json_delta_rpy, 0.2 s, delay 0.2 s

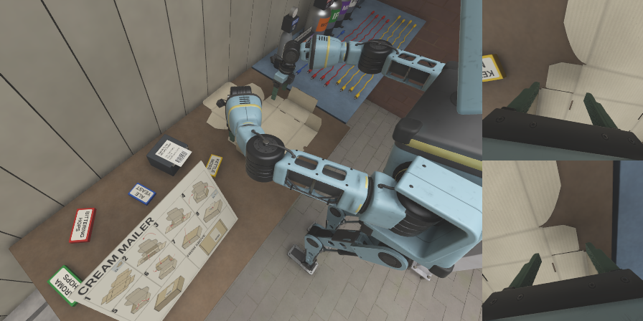R 640 -141 58, -1 7 -100, 11 -99 -7, 86. L 603 170 59, 0 -6 -100, 11 -99 6, 86. Base. Camera 206 652 858, 31 -41 -86, -71 -70 7

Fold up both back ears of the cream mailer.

{"right": {"position": {"x": 1.2, "y": 1.8, "z": -24.9}}, "left": {"position": {"x": 3.7, "y": -0.1, "z": -27.0}}}
